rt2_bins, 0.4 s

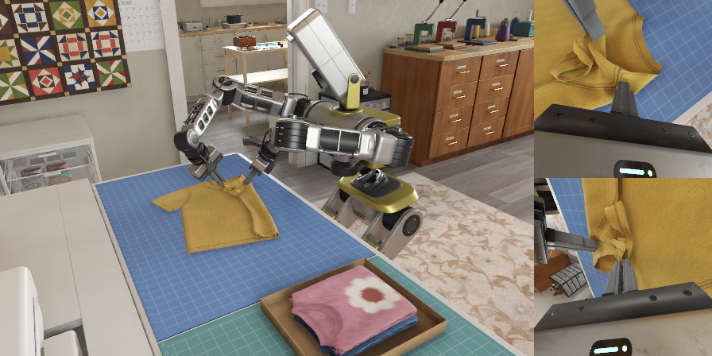R 399 -207 804, -53 -13 -84, 82 19 -54, 4. L 303 -197 782, 43 -41 -81, -70 -71 -1, 0. Base. Camera 865 993 1395, -43 -80 -42, -87 49 -3

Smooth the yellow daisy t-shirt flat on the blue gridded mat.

0 128 128 128 128 129 129 238 128 128 128 128 128 128 255 128 128 128
